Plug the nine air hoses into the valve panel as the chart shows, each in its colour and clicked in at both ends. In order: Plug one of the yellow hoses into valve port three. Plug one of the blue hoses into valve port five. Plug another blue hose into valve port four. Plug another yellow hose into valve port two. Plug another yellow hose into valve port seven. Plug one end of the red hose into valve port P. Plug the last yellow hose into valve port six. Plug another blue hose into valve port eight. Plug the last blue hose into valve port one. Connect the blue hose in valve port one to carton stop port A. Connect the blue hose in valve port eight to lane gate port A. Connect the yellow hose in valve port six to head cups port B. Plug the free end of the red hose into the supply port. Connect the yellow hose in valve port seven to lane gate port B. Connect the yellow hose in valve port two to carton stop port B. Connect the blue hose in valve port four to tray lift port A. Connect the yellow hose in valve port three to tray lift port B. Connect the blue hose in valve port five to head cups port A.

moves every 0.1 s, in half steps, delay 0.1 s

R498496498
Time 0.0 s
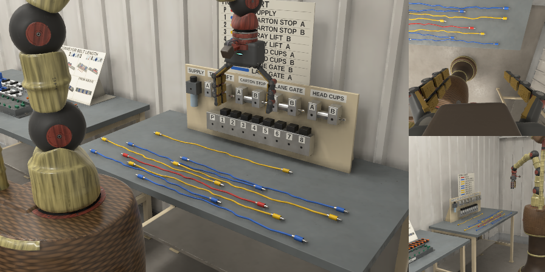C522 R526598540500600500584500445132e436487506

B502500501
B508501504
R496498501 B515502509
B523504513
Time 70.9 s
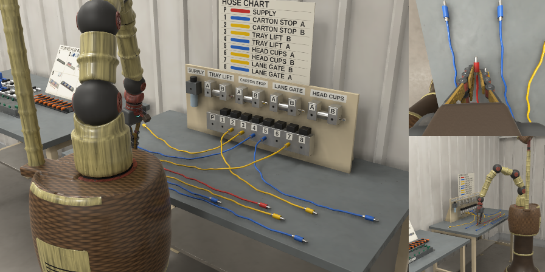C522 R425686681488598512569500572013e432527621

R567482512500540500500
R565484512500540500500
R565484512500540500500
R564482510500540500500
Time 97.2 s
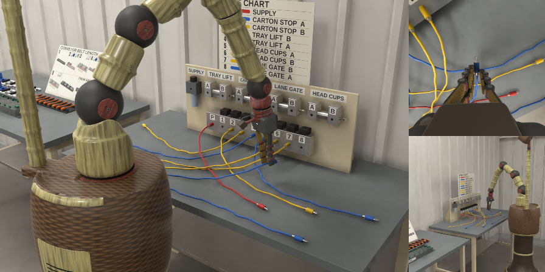C522 R557674622516598507544500410014e496518585

R560482545502458498500
R558484549502458498500
R555490552500458500500
R554504556502464500500
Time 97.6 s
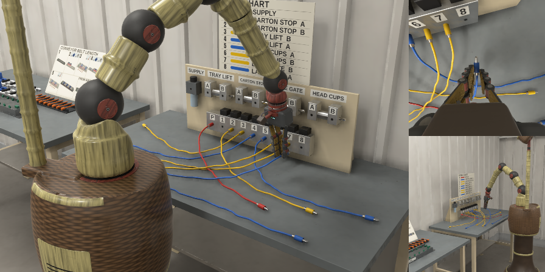C522 R569672632513598512568500426014e501523586

R552520563502474500500
R546528558502484498500
R536516547
R521502527
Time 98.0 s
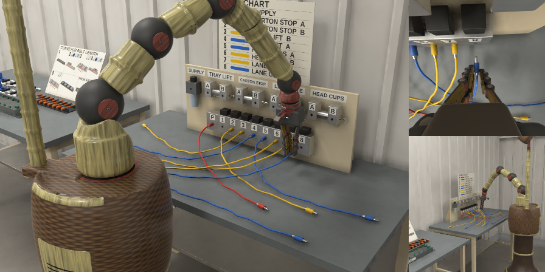C522 R580676644511598514579500439013e508534592

hold
R498494500
hold
hold
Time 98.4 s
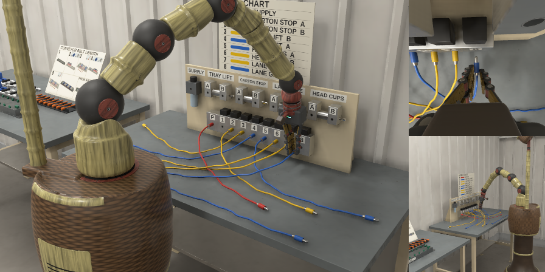C522 R581676646512598515579500439013e509536593

hold
hold
R503494506
R508494513502500500500
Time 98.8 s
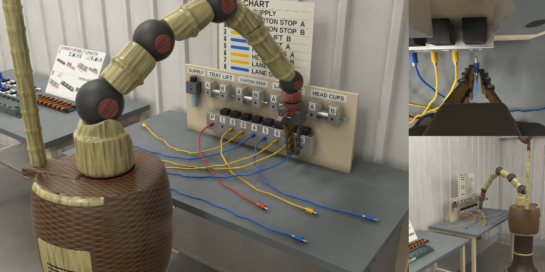C522 R582676647511598515579500439013e509537593

R513494518
R511498517
R510494515
R508494513
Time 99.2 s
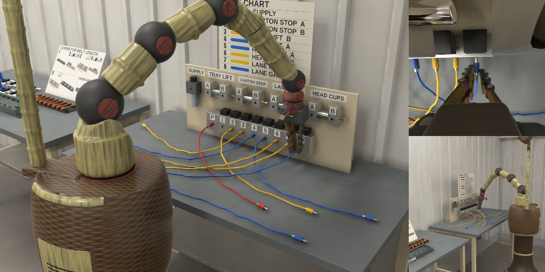C522 R584676650511598515579501439014e510539595

R510492515
R515490518
R513490516
R515490518
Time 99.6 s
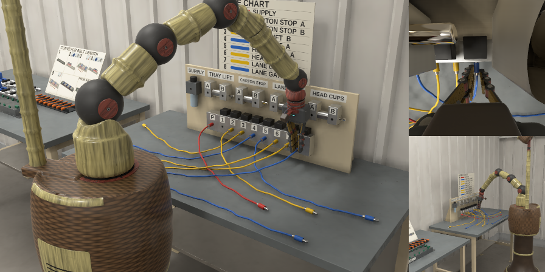C522 R585676652510599514579501439014e511541596

R515490518
R510492513
R503492504
R497494496
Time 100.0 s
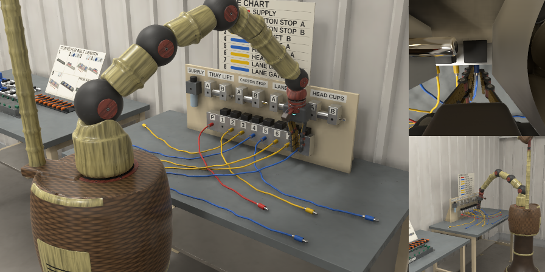C522 R586676653510599514579501439014e512543597

R495494495
hold
hold
hold
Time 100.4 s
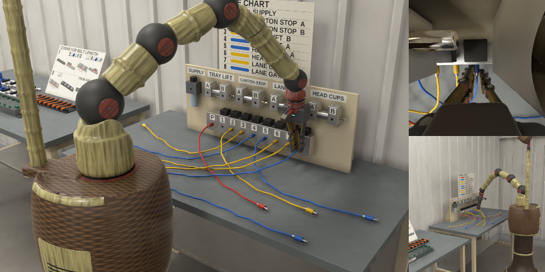C522 R586676653511598515579500439014e511541596

hold
R497494496500500500511
hold
hold
hold
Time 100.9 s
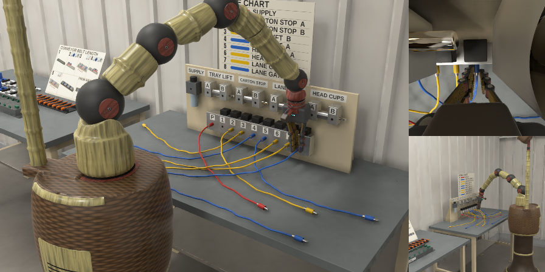C522 R586676652511598515579501439015e511541596

hold
hold
R491488493
R483472482
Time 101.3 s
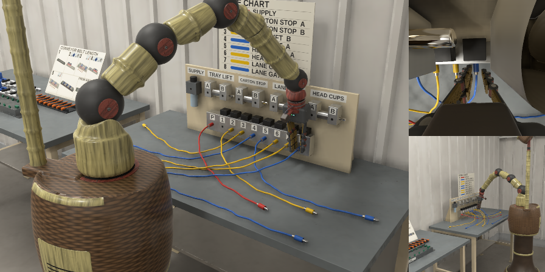C522 R586676652511598515579501439025e511541596

R460460466502498498500
R430462452500494500500
R399476453500486500500
R385488466500472500500
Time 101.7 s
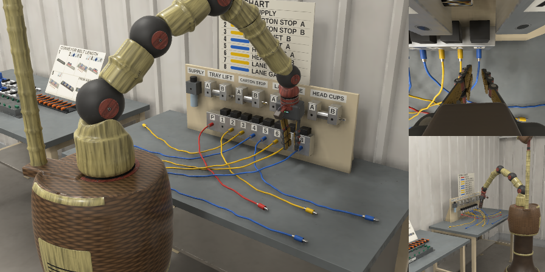C522 R577670645511598516581500441025e506531592

R379500479498462502500
R378504487498458502500
R377506489498458502500
R377504489498458502500e461472508
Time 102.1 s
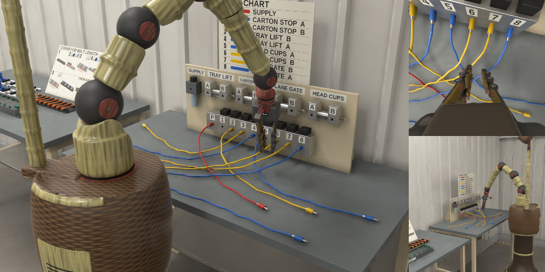C522 R553671641508598518593500463025e496521589

R377502491498458502500e461474510
R377502493500458502500e459478513
R375504494500458502500e457484511
R375502494500458502500e455486511
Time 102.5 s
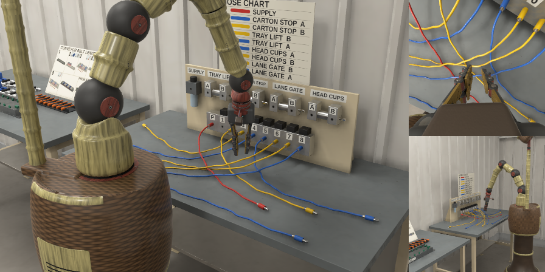C522 R529672639502598519600500491025e487515590

R375502494498458502500e456488513
R375504494498458502500e454488515
R378502495500458500500
R376504495500458502500
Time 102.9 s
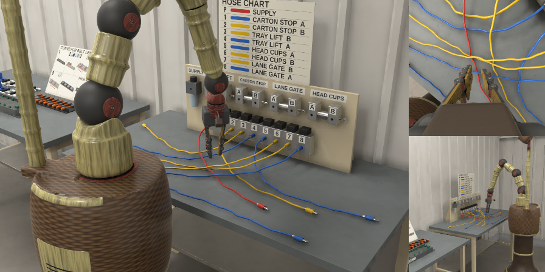C522 R504673638497598517598500520025e477511592

R378502495500458502500
R378504495500458502500
R378504495500458502500
R378504495500458502500
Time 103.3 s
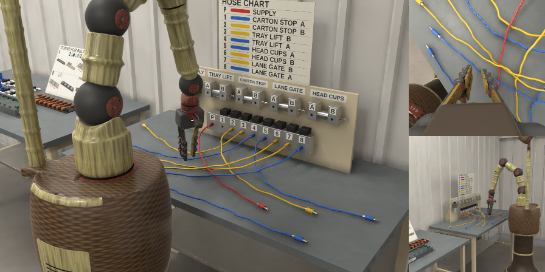C522 R480674637492598516588499547025e465509593

R378502495500458502500
R378502495500458502500
R384504496500462502500
R392508497500468502500e444508519
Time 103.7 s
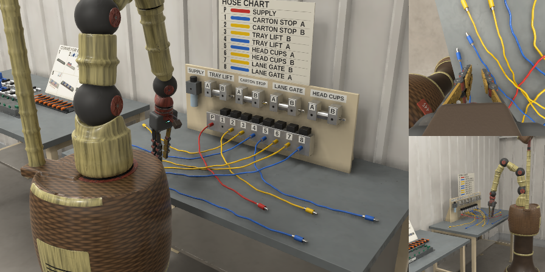C522 R455676636489599512571499570025e452509594

R413510498500478502500
R439516498500488502500
R467512499
R488506498
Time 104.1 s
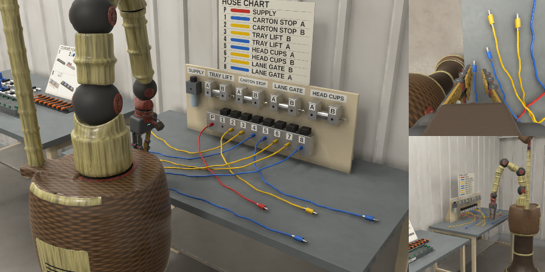C522 R439679635488599510561500579025e442511597

hold
hold
hold
hold
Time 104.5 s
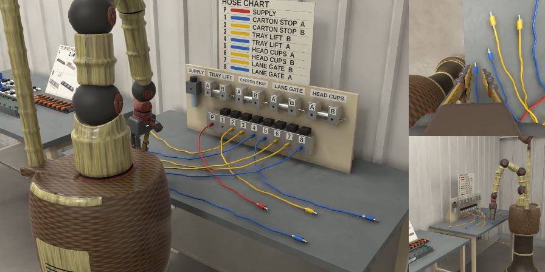C522 R438679636487599510561500579025e441512597

hold
hold
R504496497
hold
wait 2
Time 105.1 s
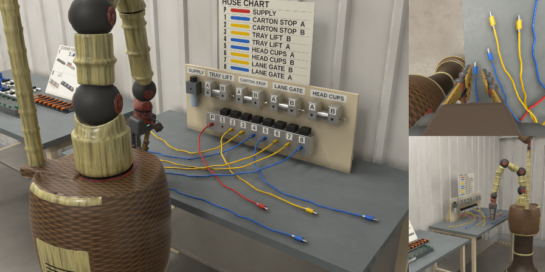C522 R439679636487599510561500579025e441512597

R505508491
R510518484
R515534479
R517542479500502500500
R514548484
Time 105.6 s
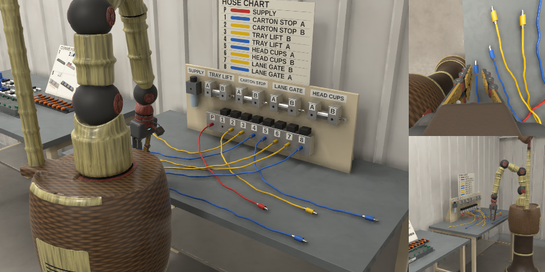C522 R440683634487599510561500579025e443515596

R507544491
R501532496
R499522496
hold
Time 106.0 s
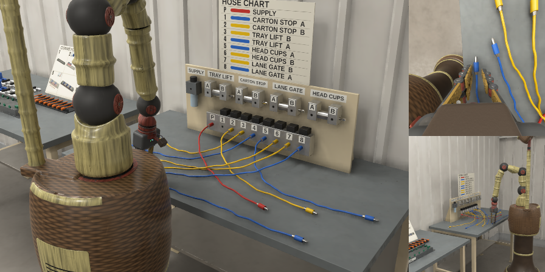C522 R442693632487599510562501579025e444524597

hold
hold
R501502496502500502475
hold
